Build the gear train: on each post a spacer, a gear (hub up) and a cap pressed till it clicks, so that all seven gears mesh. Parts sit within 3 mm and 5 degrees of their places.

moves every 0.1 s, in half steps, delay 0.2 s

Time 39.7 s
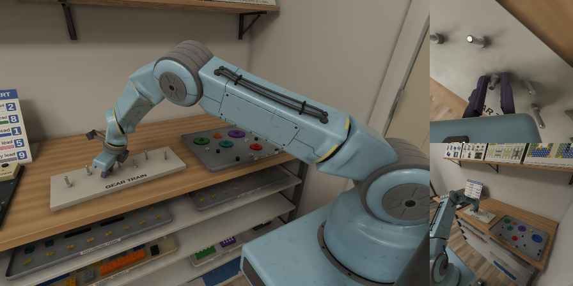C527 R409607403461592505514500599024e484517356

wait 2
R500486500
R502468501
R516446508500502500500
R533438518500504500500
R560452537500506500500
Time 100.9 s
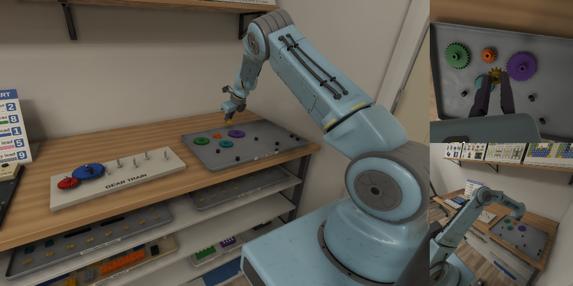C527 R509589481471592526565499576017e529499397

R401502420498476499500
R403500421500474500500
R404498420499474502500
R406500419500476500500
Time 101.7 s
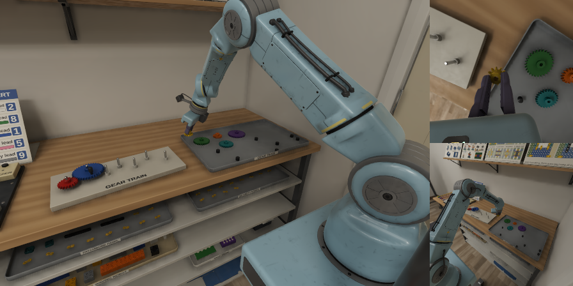C527 R467590446463592512531499595017e513493379

R405500418500474500500
R406500419499474502500
R404500420499474502500
R405500421500476500500
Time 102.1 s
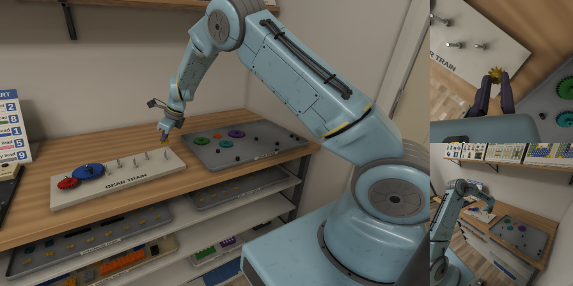C527 R446590429462592505512499599017e504495371

R405500421500476500500
R412502425500476500500
R426506438500480500500
R442510450500484500500
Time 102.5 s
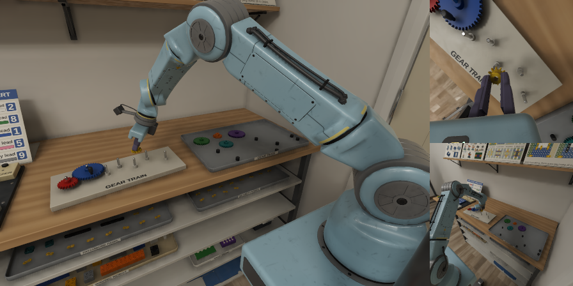C527 R426590411461592498494500600017e495501363

R464516471500490500500
R482518484
hold
hold
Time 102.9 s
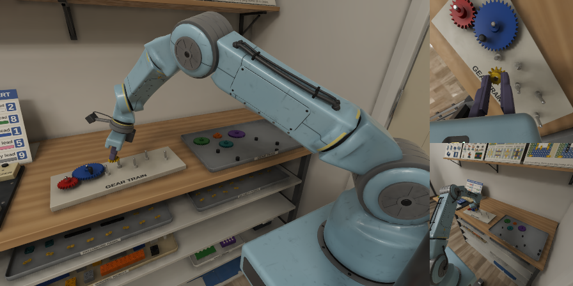C527 R415593402462592494484500599017e491507360

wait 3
R500500500
hold
hold
R486504501500504500500
R473506502500510500500
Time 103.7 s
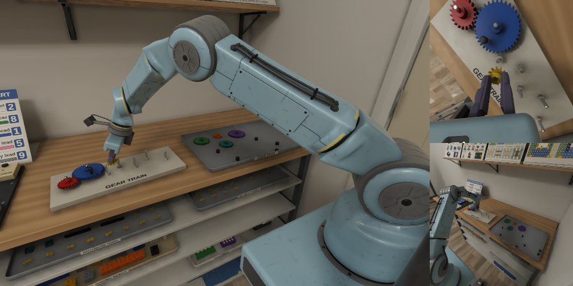C527 R415593402462592494484500599017e491507360

R471506501500512500500
R477504500500510500500
R486506501
R496514500
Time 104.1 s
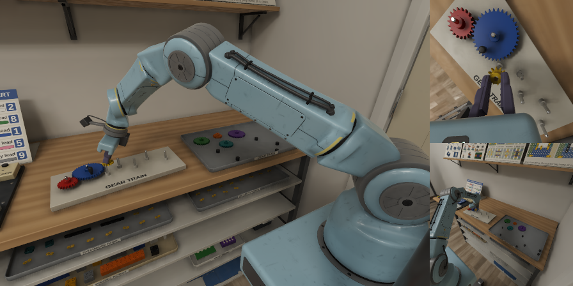C527 R409594402462592497491500600017e487511359

R502514501
R502512501
hold
R500502500
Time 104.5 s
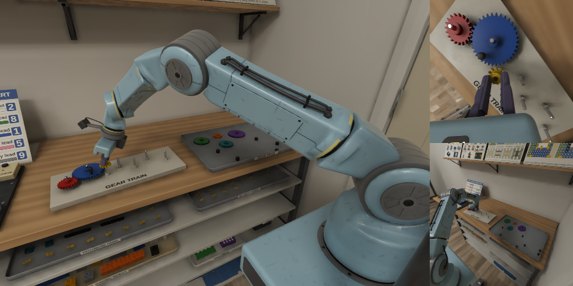C527 R409597402462592497492500600017e487513359

hold
hold
R500512500
R500524500
R500528500
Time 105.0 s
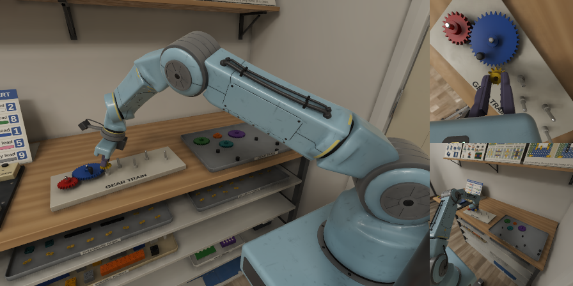C527 R409597402462592497492500600017e486514359

R500522500
R500512500
hold
hold
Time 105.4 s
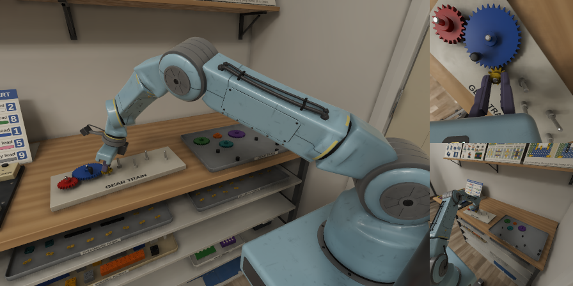C527 R409603402462592497492500600017e486516360

R499502502500500500510
R500500504
hold
hold
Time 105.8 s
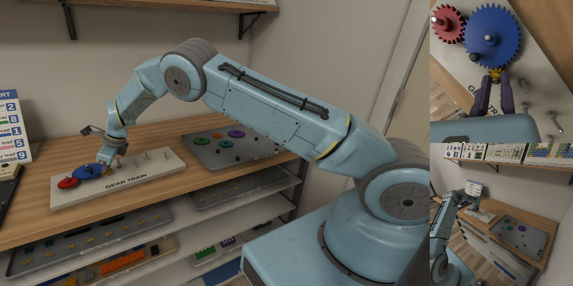C527 R409603402461592497492500600022e486517360

hold
hold
hold
R501484503
R506468506
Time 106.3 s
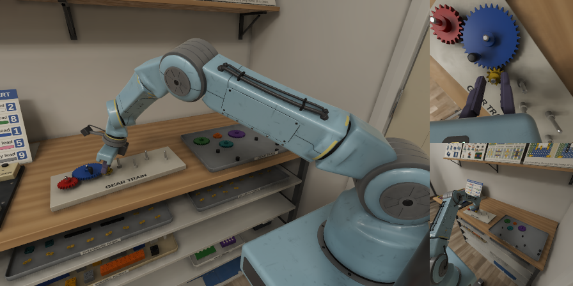C527 R409603403461592497492500600027e486517360

R522454518500506500500
R539454536500512500500
R563468558500520500500
R583488575500524500500
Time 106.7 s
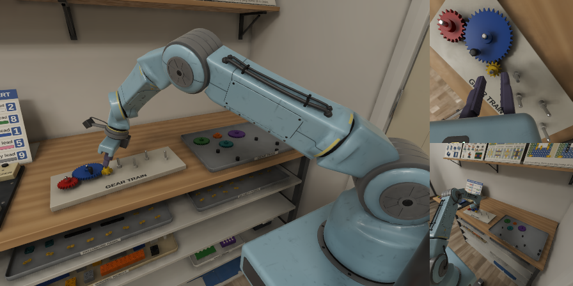C527 R413594407461592499496500600028e489510361

R593498585500528500500
R591498584500528500500
R594500584500528500500
R594500584500528500500
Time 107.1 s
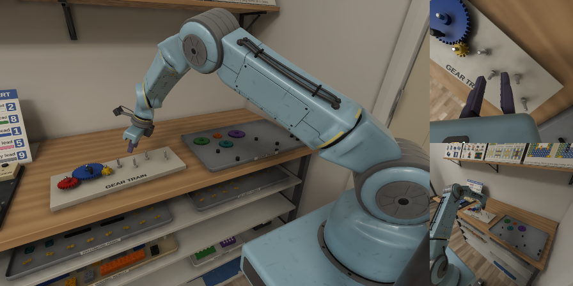C527 R432592424462592506516500599027e497502367

R592500583500528500500e538486542
R594500584500528500500e539490543
R594500584500528500500e536494541
R592500583500528500500
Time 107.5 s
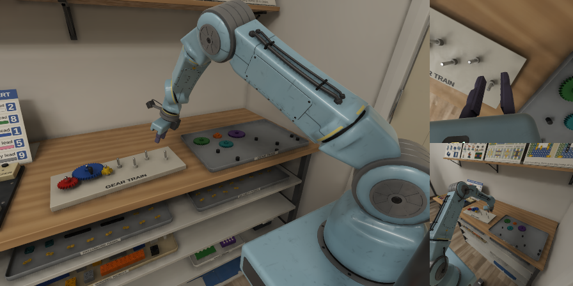C527 R455592444464592515539500592027e505499376

R594498584500528500500
R596500585500528500500
R589504580500526500500
R580512572501524498500
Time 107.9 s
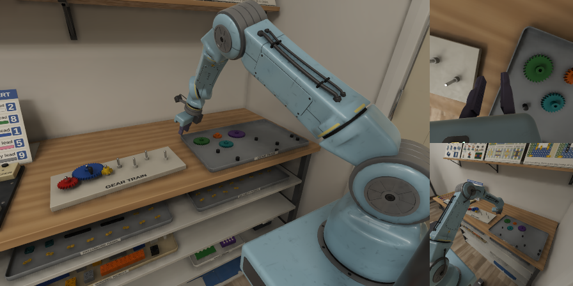C527 R473592460467592521555500583027e513499385

R561530554501518498500
R538542533500512500500
R518542516
R507530507
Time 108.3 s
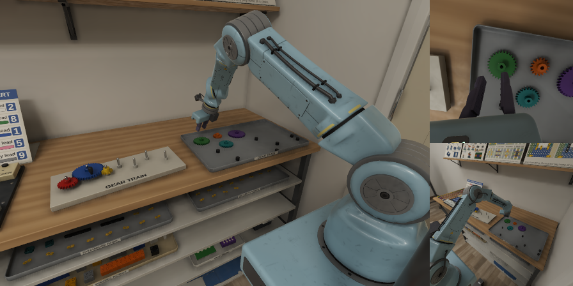C527 R486598472471592526566500575027e516505393

R500514500
hold
hold
hold
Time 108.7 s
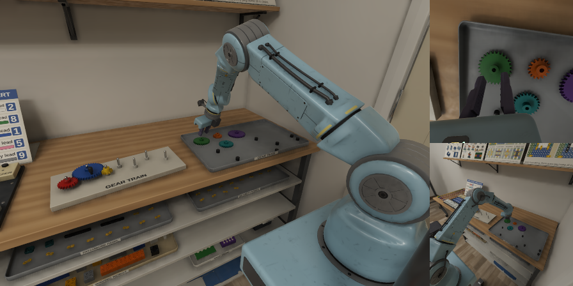C527 R487602473471592526567500575027e516507395

hold
R500500500
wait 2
R496508502
R492516505
R488528504
R488532504
R492526502
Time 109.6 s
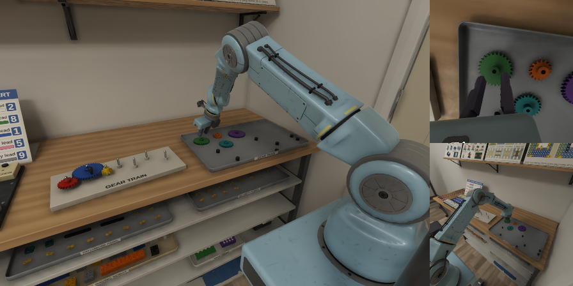C527 R486604474471592526567500575027e515510396

R497516501
hold
R500502500
R500500500500502500472
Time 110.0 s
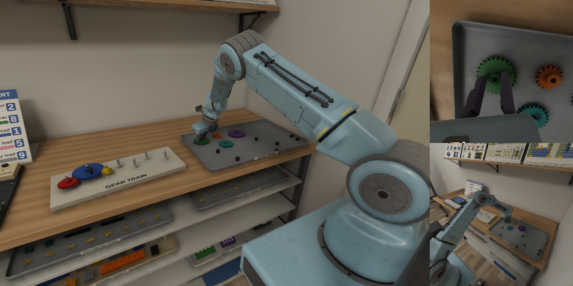C527 R485609474471592526567500575027e515513397

hold
hold
hold
hold
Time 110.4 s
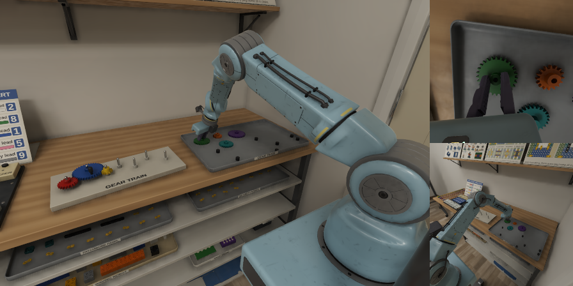C527 R485609474471592526567500574019e514513397

hold
R500486500
R498468499
R498440496500498500500
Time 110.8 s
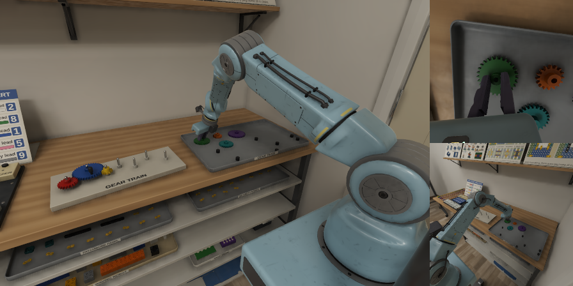C527 R485609474472592526567500574018e514512396

R492422490
R477424476500494500500
R455444458500490500500
R434470439500486500500
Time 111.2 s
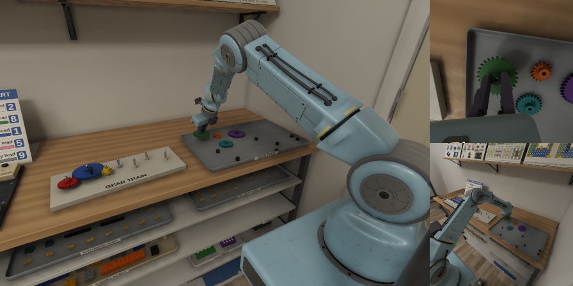C527 R483595472471592526566500575018e514504391

R421490426500482500500
R412500418500480500500
R411500415500480500500
R410500414500480500500
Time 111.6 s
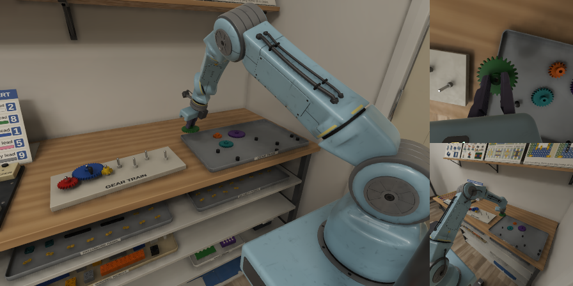C527 R469589459468592523557500582018e509499381

R413500416500480500500
R412500418500480500500
R414500419500482500500
R416500418498482499500
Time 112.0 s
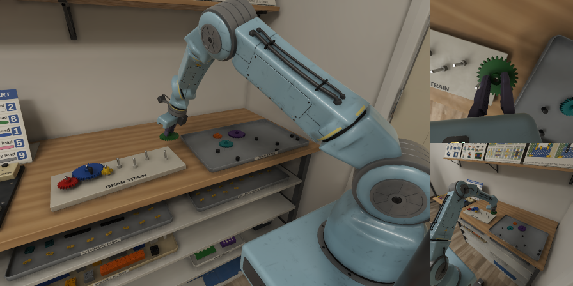C527 R450590440465592518544500590018e501499370

R422502424500482500500
R432506435500484500500
R448512451500488500500
R468516471499492502500
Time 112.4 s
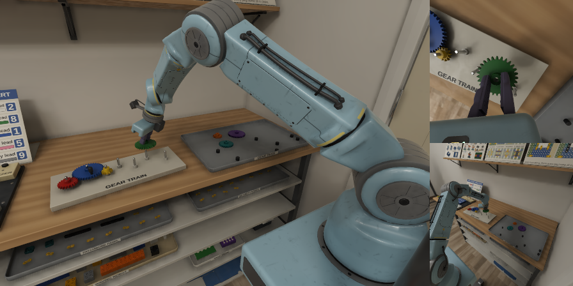C527 R432590423463592513532500595018e494501361

R485516486
R496510495
hold
hold
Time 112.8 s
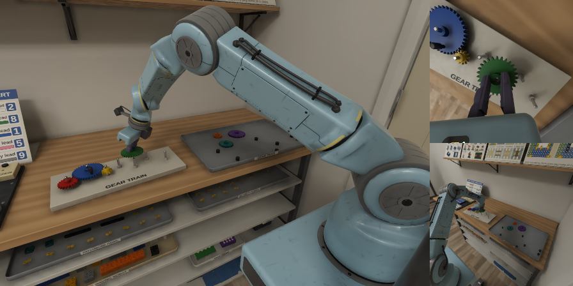C527 R426593418462592510527500596018e492504360

hold
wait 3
R486500496
R473502490
R457504486501500498500
